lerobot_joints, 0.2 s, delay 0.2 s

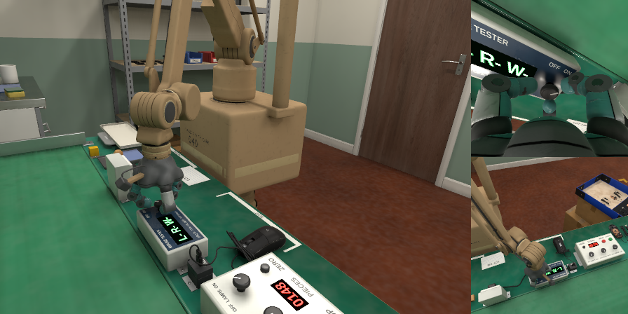R joints -38 56 159 0 90 130, 441 318 61, 0 0 -100, -5 -100 0, 39, tips 0 -30 109, 25 15 109, -26 15 110. Torso joints 141. Camera 660 924 431, -53 -76 -37, -83 56 3
{"j1.pos": -37.7, "j2.pos": 55.5, "j3.pos": 159.1, "j4.pos": 0.0, "j5.pos": 90.2, "j6.pos": 130.4, "grip.pos": 29, "thumb_x.pos": 0.0, "thumb_y.pos": -29.9, "thumb_z.pos": 109.2, "index_x.pos": 25.3, "index_y.pos": 14.6, "index_z.pos": 109.4, "middle_x.pos": -26.1, "middle_y.pos": 15.1, "middle_z.pos": 109.6, "t1.pos": 140.8}

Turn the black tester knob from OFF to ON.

{"j1.pos": -37.8, "j2.pos": 51.3, "j3.pos": 156.1, "j4.pos": 0.0, "j5.pos": 90.2, "j6.pos": 130.0, "grip.pos": 30, "thumb_x.pos": 0.0, "thumb_y.pos": -30.1, "thumb_z.pos": 109.3, "index_x.pos": 25.6, "index_y.pos": 14.9, "index_z.pos": 109.6, "middle_x.pos": -26.8, "middle_y.pos": 15.0, "middle_z.pos": 109.9, "t1.pos": 140.8}
